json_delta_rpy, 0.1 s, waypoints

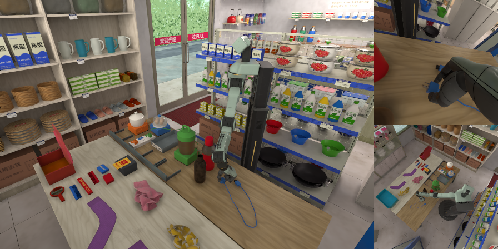R 179 620 60, 28 -8 -96, -91 -33 -24, 14, tips 20 32 148, 20 78 150, 9 53 77, -13 50 69. Base. Camera 293 1626 1043, 10 -86 -49, -99 -11 -1

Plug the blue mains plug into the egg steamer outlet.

{"arm": {"position": {"x": -50.8, "y": 4.3, "z": 20.0}, "rotation": {"roll": -0.5, "pitch": 0.4, "yaw": -17.1}, "grip": 0.00, "thumb": {"thumb_x": 2.2, "thumb_y": 25.9, "thumb_z": -7.8}, "index": {"index_x": 4.2, "index_y": -25.9, "index_z": -9.1}, "middle": {"middle_x": 0.0, "middle_y": 0.5, "middle_z": -0.6}, "ring": {"ring_x": -0.5, "ring_y": 1.5, "ring_z": -0.9}}, "base": {"forward": -0.9, "left": 0.0, "turn_left": 0.0}}
